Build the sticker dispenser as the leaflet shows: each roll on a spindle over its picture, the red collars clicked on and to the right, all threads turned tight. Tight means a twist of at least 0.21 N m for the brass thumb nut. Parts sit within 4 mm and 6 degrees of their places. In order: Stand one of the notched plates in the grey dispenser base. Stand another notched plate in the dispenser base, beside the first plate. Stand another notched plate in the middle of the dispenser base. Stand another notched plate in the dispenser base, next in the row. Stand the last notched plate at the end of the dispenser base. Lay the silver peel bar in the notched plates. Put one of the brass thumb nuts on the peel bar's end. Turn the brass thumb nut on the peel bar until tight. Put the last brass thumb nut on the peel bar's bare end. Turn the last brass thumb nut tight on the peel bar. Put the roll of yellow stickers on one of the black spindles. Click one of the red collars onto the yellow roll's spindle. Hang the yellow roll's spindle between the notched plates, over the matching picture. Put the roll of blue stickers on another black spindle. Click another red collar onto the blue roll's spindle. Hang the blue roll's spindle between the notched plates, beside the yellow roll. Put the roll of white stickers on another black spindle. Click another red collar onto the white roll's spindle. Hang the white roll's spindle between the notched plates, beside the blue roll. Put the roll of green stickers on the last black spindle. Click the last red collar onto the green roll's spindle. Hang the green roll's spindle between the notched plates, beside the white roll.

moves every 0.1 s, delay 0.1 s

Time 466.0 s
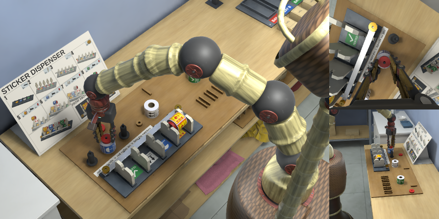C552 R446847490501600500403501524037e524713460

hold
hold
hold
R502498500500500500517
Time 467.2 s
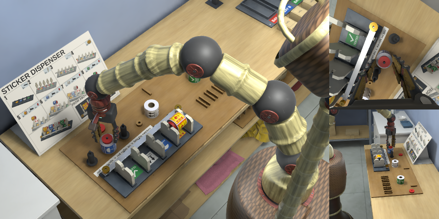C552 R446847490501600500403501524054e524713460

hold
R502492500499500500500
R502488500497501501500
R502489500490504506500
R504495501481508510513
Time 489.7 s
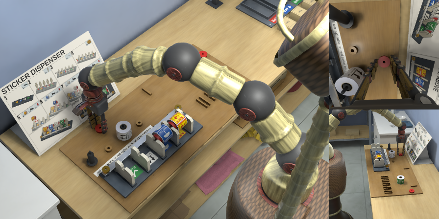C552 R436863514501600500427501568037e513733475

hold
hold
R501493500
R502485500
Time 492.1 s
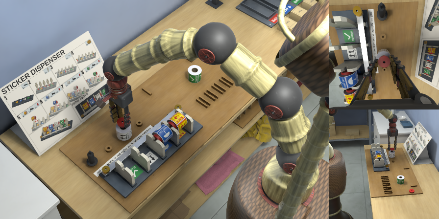C552 R460841505501600500427501568037e533707466

hold
hold
R501499500
hold
hold
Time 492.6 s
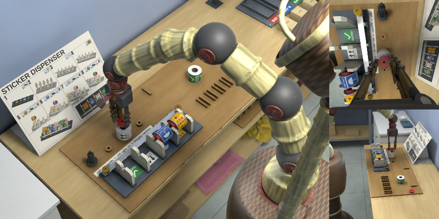C552 R460842505501600500427501568037e533707466

hold
hold
hold
R502497500
hold
R502498500
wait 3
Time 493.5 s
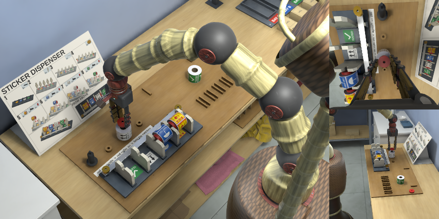C552 R460841505501600500427501568037e533707466

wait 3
R502500500
R502501499
R502502500
R501501500
R501501500
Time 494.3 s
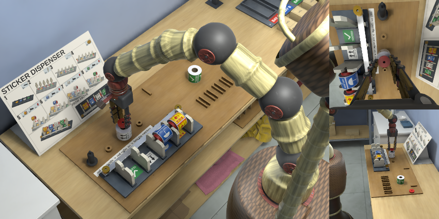C552 R460842505501600500427501568037e533707466

R501502500
R501504500
R502505500
R502504500
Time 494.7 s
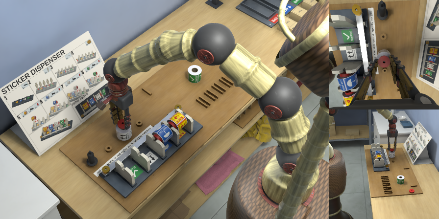C552 R460844505501600500427501568037e532708466

R502504500
R502504500
R501504500
R502505500
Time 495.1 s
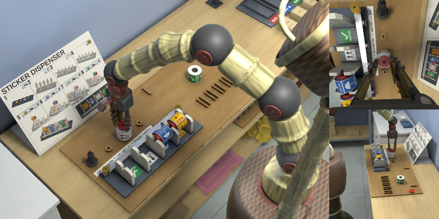C552 R460846505501600500427501568037e531709467

R502507500
R502509500499500500490
R502511500
R502514500
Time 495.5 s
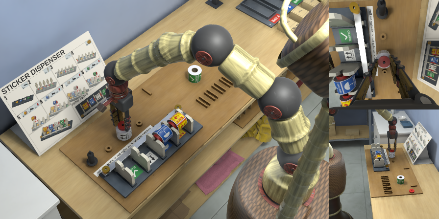C552 R460847505500600500427500568036e531710467

R502515500500500500500
R502499500
hold
hold
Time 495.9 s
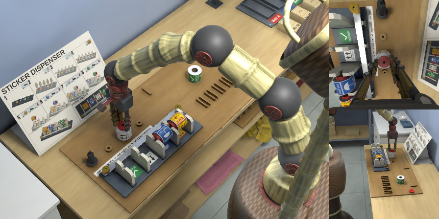C552 R460847505500600499427501568036e531710468

hold
hold
hold
R503498499500500500518
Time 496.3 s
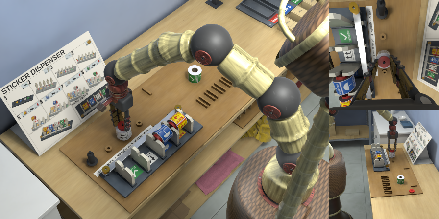C552 R460847505500600500427500568036e531709467

hold
hold
hold
hold
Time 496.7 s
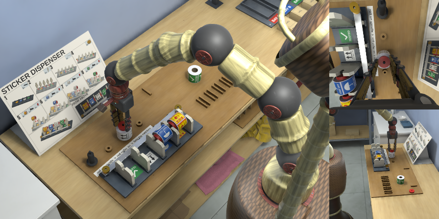C552 R460847505500600500427500568038e532709467

hold
hold
hold
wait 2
R501493500
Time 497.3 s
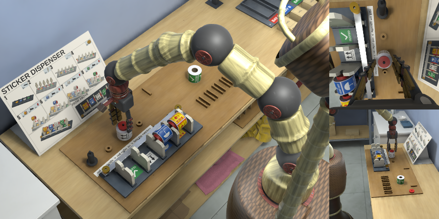C552 R460847505500600500427501568054e531709467

R502488500498500501500
R502489500492500507500
R504495501485500514513
R504498503480500518500
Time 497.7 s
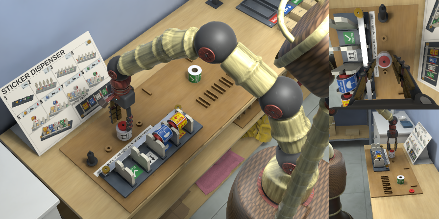C552 R460844504494600492427501568054e534707468

R503500503477500521500
R502501502476501522500
R502501502476501522500
R502500502477500522500
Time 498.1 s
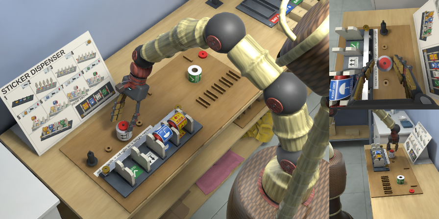C552 R461845505466586462427502568067e541710480

R502500502477500522500
R502499502478501521500
R503499502480501519500
R502499501485500514500
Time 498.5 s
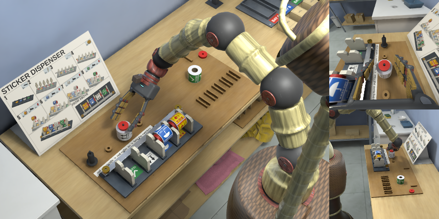C552 R461845506444557439427501568067e543723494

R502499500491500509500
R501498500496501505500
hold
R501499498499500500500
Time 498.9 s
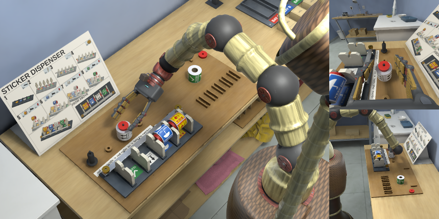C552 R461845507438543434427500568067e544731501

hold
hold
R500498500
hold
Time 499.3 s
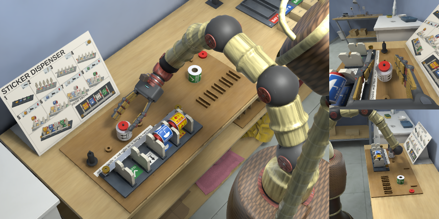C552 R461845506439542433427501568067e543732502

R500498499
hold
R500498499
hold
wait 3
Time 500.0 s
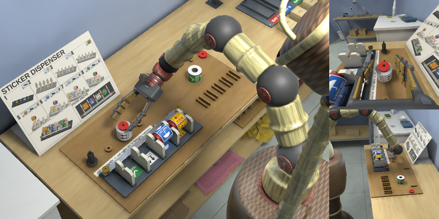C552 R461845506439542433427501568067e543732502

hold
hold
hold
R501499499
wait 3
R501505498
R501512497
R501521498
R501526499500500501480
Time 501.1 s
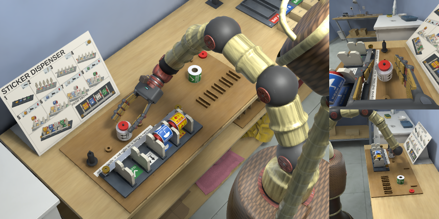C552 R461848506439542433427501568067e543734502

R501525499
R501517499
R501507499
hold
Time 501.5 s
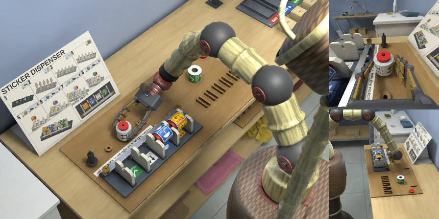C552 R461858506439541433426501568066e540741505

hold
hold
hold
hold
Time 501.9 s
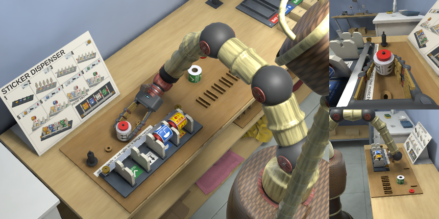C552 R461858506438542433427501568057e540742505

R501491500
R501483500
R501468499501500499500
R503457497502500498500
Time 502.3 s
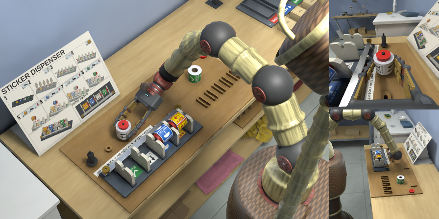C552 R461856506438542433427501568056e541739505

R507453491509500492500
R513459484516499485500
R516471479521499480500
R517483477523499478500
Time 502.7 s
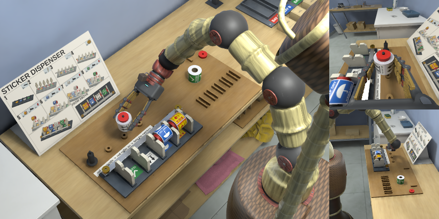C552 R464839503444556440427501569056e547718492

R517492477524499477500
R518495479525499476500
R519496479525499476500
R519495478525499477500
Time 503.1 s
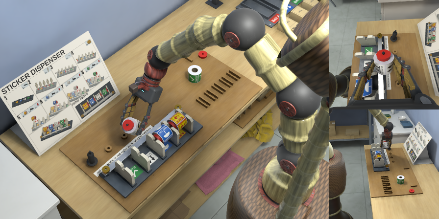C552 R471835493468588465427501568056e551699470

R519495478525499477500
R518496479524500477500
R517496481523500478500
R516497483521500481500
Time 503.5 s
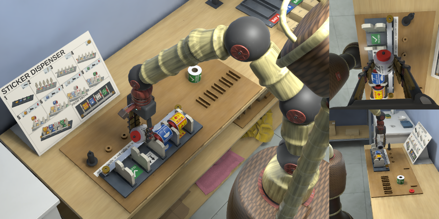C552 R479834484501600499427501568056e550692453

R511502489514500488500
R506508495507500494500
R503507500
hold
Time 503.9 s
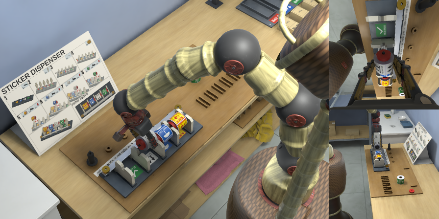C552 R484835479519596520427500568056e543694446

hold
hold
hold
hold
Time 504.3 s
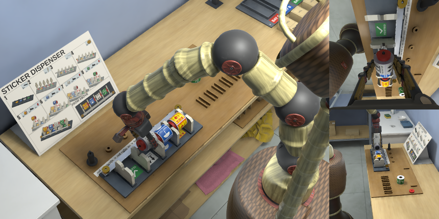C552 R484836479520596521427500568056e543695446

hold
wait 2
R502498501
hold
R502498501
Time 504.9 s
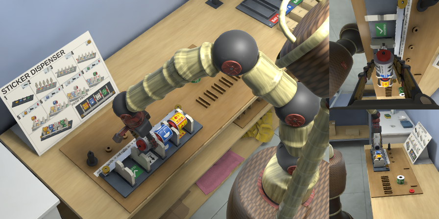C552 R483836479520596521427500568056e543695446

hold
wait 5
R502499501
R503501501
R503503502
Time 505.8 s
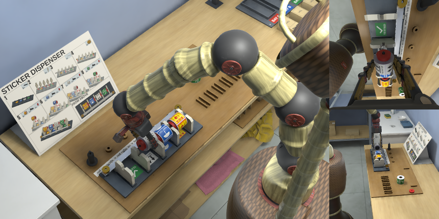C552 R484836480520596521427500568056e543695446

R502504501
R501504500499500500500
R502503501
R503503502
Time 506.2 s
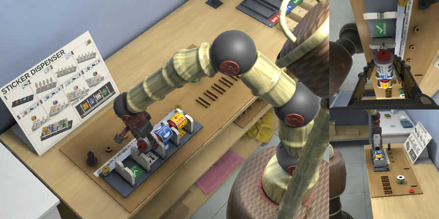C552 R484838480520596520427501568056e542696447

R503503502501499500500
R502503500502499499500
R501503499502500498500
R500503498503500497500
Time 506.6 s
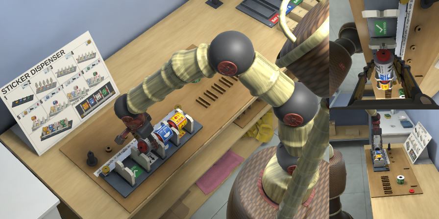C552 R485840480520596521426501568056e540697447

R499503498504500497500
R500503498504500496500
R500503499504500496500
R501504500504500497500
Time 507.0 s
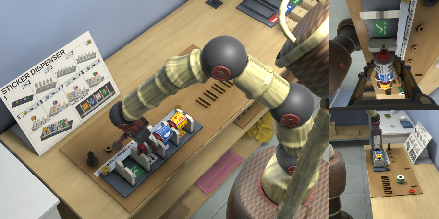C552 R484842480525593526426501568056e536700446

R501504500503500498500
R502504500
R502504500
R502504500
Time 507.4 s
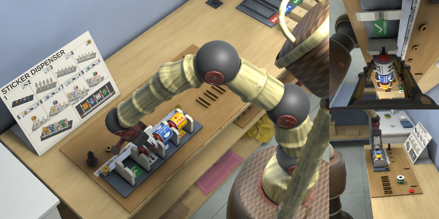C552 R484845480529591530427501568056e533702445

R501504500
R501504500
hold
hold
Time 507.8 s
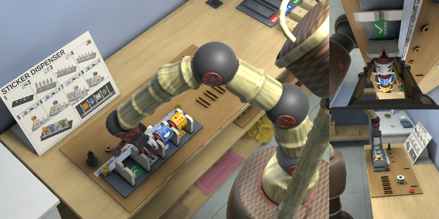C552 R484847480529591530427501568056e531704445

hold
R502500500500500500514
hold
hold
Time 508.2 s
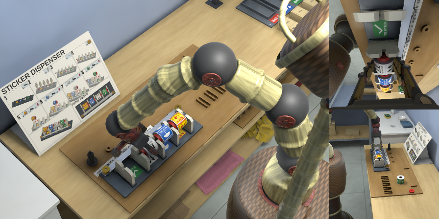C552 R484848479529591530426501568056e531704445

hold
hold
hold
hold
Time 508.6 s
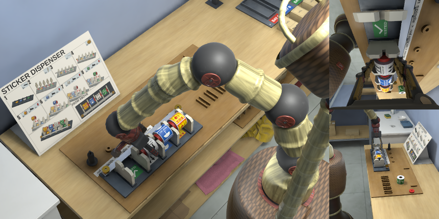C552 R484848479529591530426501568068e531704445

hold
hold
hold
R501492500
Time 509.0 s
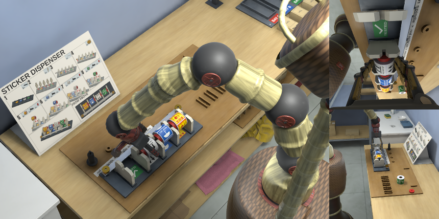C552 R484848479529591530427501568070e531704445

R501484501
R502470503
R506461508499500501500
R512463521498499502500
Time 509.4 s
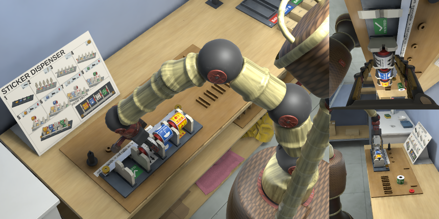C552 R484840480528591530426501568070e534701445

R519474535497499502500
R522486546496499502500
R523494549496498503500
R523498549496498504500
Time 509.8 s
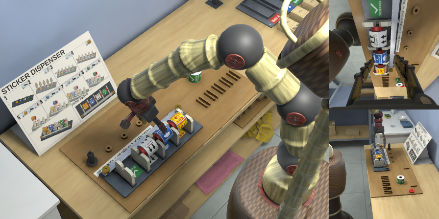C552 R491831496524594525425502566070e546694450

R523498549496498504500
R524498549496498503500
R524498549497498503500
R524499549497498504500
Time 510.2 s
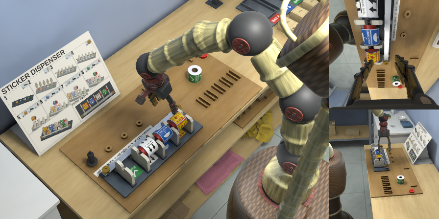C552 R501831516519596519423502564070e553692460

R524499549496498504500
R525498549496498503500
R524498549497498503500
R524498549497498504500
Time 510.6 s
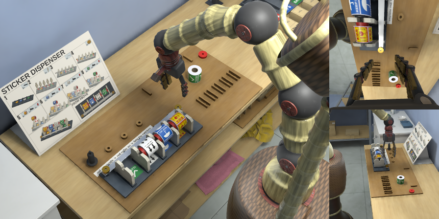C552 R511831537513598512421502562070e558693470

R524499549496498504500
R524498549496498503500
R524498549497498503500
R523499548497498504500
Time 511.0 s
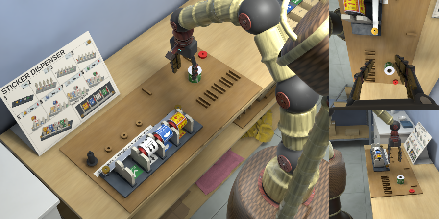C552 R520831558507600506419502559070e562697483

R523502545497499503500
R520510540497499503500
R516520532498499502500
R510529519499499501500
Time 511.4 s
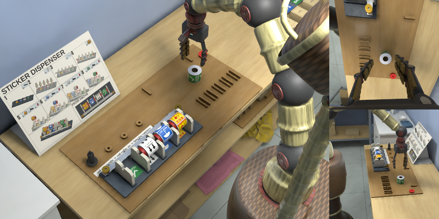C552 R529834577502600500418501558070e566704496

R504531508
R501525501
R500517498
R500507498
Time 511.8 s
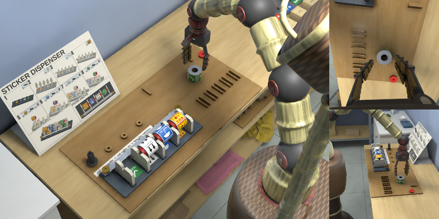C552 R531846581501600499418502557070e565712505

hold
R500498499
hold
hold
hold
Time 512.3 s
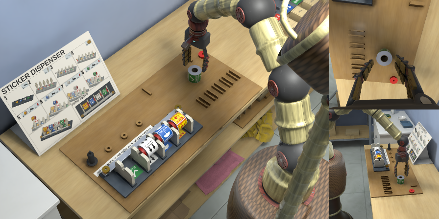C552 R531848581501600500418501557070e564713505

R500498497
R499497497
R499497497
R500498498
hold
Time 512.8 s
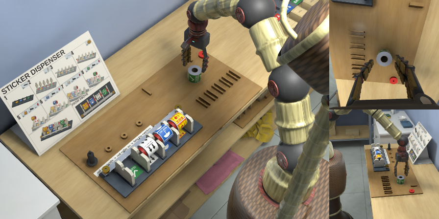C552 R530848581501600500418501557070e564713505

hold
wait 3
R500503499
R500509499500500501500
R500517498
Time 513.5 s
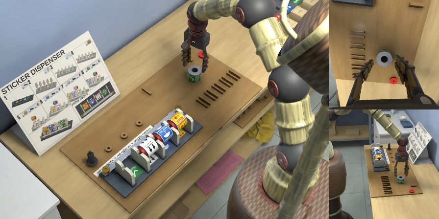C552 R530848581501600500418501557070e564713505

R499521499500500500477
R500519498
R500513498
R500504499
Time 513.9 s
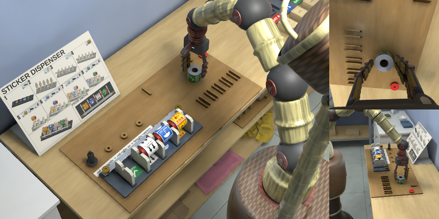C552 R530857581501600499418502557070e563718509

hold
hold
hold
hold
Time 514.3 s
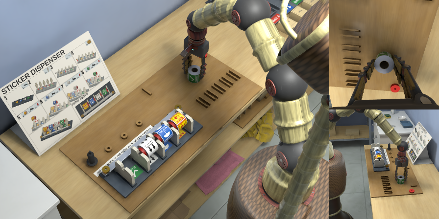C552 R530859581501600499418501557056e563719509

hold
R500491498
R499483497
R495470492
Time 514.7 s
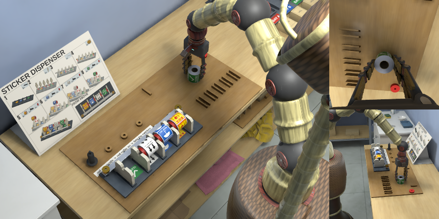C552 R530858581501600499418501557056e563718509

R488463485
R477468474
R468480464
R463490459
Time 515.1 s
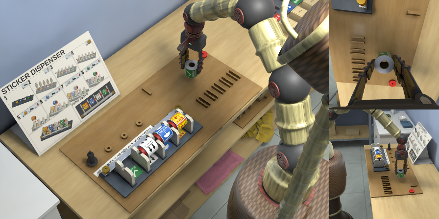C552 R525845575501600500418501557056e562710501

R462493459
R463494459
R463494459499500501500
R463494458
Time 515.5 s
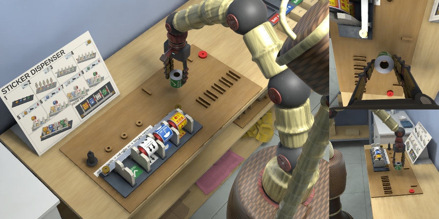C552 R509843558502600500418501557056e556706491

R463494458
R463494458
R462494458
R462494458
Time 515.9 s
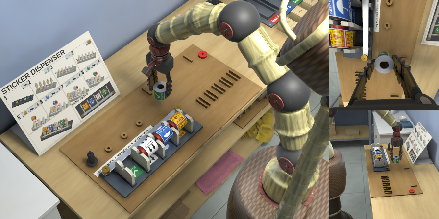C552 R493841541501600500418501557056e549704482

R463494459
R463494459
R463494459
R463494459
